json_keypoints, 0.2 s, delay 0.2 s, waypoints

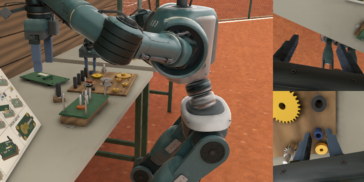R 463 -531 38, -1 0 -100, 100 1 -1, 31. L 417 322 317, 0 0 -100, 0 -100 0, 80. Base. Camera 118 1154 559, 5 -93 -35, -100 -6 2
{"right": {"points": [464.5, -530.3, 157.7, 437.9, -530.9, 38.0, 488.5, -530.5, 37.4]}, "left": {"points": [417.0, 322.1, 436.8, 416.7, 272.0, 316.9, 416.5, 372.0, 316.7]}, "base": [0.0, 0.0, 0.000]}

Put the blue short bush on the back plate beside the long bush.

{"right": {"points": [463.3, -529.4, 145.4, 437.8, -530.0, 25.4, 488.4, -530.0, 25.3]}, "left": {"points": [416.3, 322.2, 436.5, 416.5, 272.1, 316.6, 416.3, 372.1, 316.5]}, "base": [-0.5, 0.0, 0.000]}
